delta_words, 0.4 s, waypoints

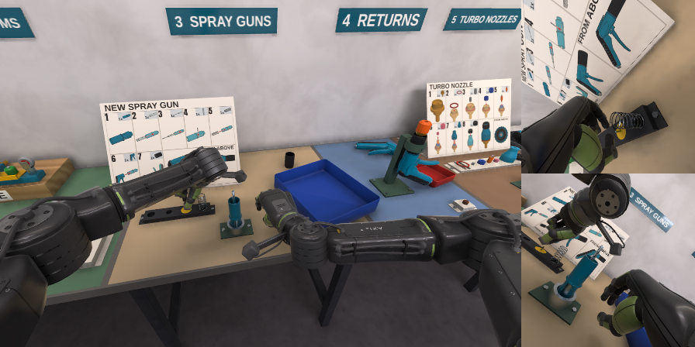R 10 445 438, -17 83 53, -27 -56 78, 18, tips 15 30 124, 23 63 125, 7 63 125, -10 40 66, -22 39 60. L -226 463 490, -41 89 -19, 43 1 -90, 3, tips 17 -34 107, 18 -59 108, 6 -43 74, -10 -40 66, -22 -39 60. Base. Head -11 35. Camera 1284, 0 58 81, 100 0 0

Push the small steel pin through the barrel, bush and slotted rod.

R right 0t500500499i500500500m500501500r500500500l500500500 L right 1 down 13t501500499i500500500m499500500r500500500l501500500 B500500500
